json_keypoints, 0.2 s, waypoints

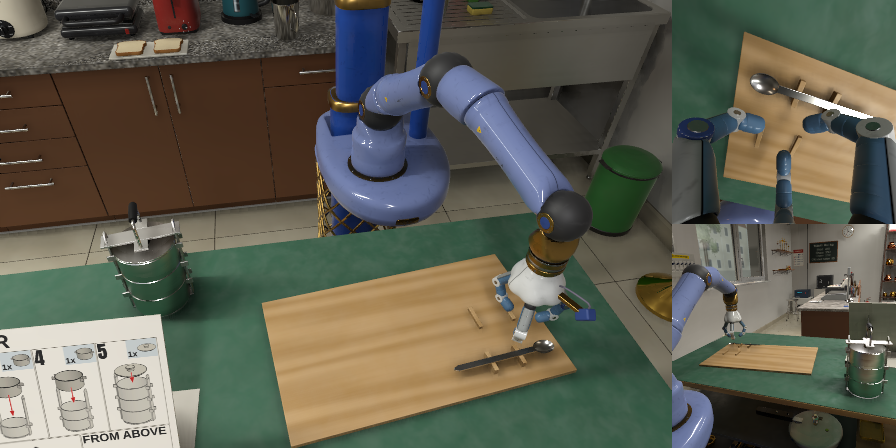R 642 110 73, -1 1 -100, -13 -99 0, 46, tips 0 -31 133, 27 15 133, -27 15 133. Base. Camera 1111 -318 800, -73 14 -67, 20 98 0
{"arm": {"points": [642.6, 109.6, 193.2, 645.9, 142.9, 73.4, 637.4, 77.7, 73.1], "thumb": [0.0, -31.1, 132.6], "index": [26.7, 15.2, 132.8], "middle": [-26.9, 15.2, 132.8]}, "base": [0.0, 0.0, 0.000]}

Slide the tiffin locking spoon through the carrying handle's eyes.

{"arm": {"points": [642.4, 108.2, 193.6, 645.8, 141.9, 73.8, 637.2, 76.4, 73.4], "thumb": [0.0, -31.1, 133.2], "index": [27.3, 15.6, 133.2], "middle": [-27.2, 15.3, 132.9]}, "base": [6.3, 10.1, 0.000]}
